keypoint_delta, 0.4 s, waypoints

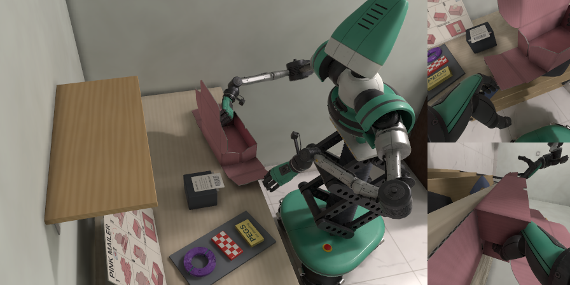R 3 1246 1482, -76 53 -37, 42 -4 -91, 0, tips 16 40 124, 22 54 126, 4 52 125, -12 52 121, -28 50 109. L 256 1252 1161, 7 92 38, 95 -17 25, 73, tips 15 -3 125, 19 -90 126, 4 -91 125, -12 -91 122, -27 -89 109. Base. Camera 1285, 0 67 74, 100 0 0

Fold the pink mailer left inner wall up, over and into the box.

R499512501498496496498496496t501515494i499489496m501497498r500500499l500500500 L472446527498512483483496501t500499500i503499500m500501500r500500500l499496499 B500500500
